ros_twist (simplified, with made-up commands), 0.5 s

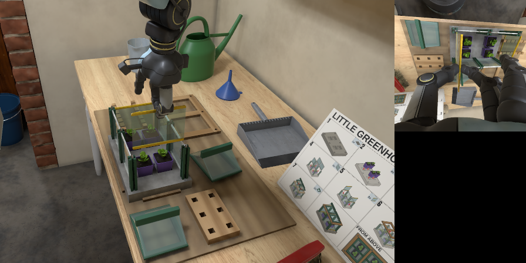R 556 96 309, 0 14 -99, -2 99 14, 0, tips 0 -13 175, 30 96 176, 0 8 177, -30 95 176. Base. Camera 339 -653 787, 33 75 -57, 93 -36 6

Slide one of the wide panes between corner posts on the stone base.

twist: {linear: {x: 0.003, y: -0.001, z: -0.043}, angular: {x: -0.03, y: -0.01, z: 0.02}}
gripper: {position: 0.000}
thumb: {thumb_x: 0.000, thumb_y: 0.000, thumb_z: 0.000}
index: {index_x: 0.000, index_y: 0.000, index_z: 0.000}
middle: {middle_x: 0.000, middle_y: 0.000, middle_z: 0.000}
ring: {ring_x: 0.000, ring_y: 0.000, ring_z: 0.000}
cmd_vel: {linear: {x: 0.000, y: 0.000}, angular: {z: 0.000}}
